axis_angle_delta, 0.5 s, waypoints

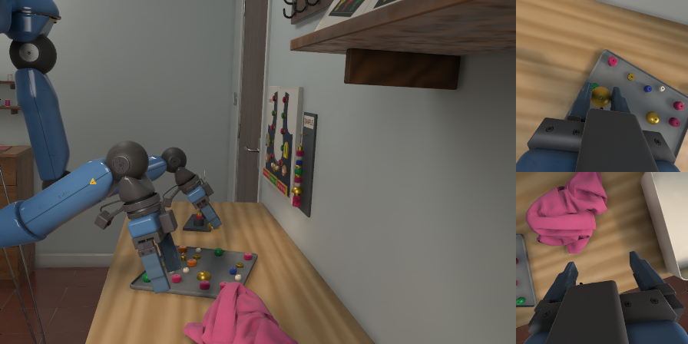R 540 -231 164, 34 0 -94, 0 -100 0, 94. L 565 340 116, 56 11 -82, 22 -98 1, 36. Camera 720 -1113 515, -2 99 -16, 100 3 5

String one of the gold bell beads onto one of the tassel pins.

right position: 0.0 0.0 0.0
left position: -6.6 14.7 9.6; rotation: 0.12 0.10 0.99 2.9; gripper: 2.6
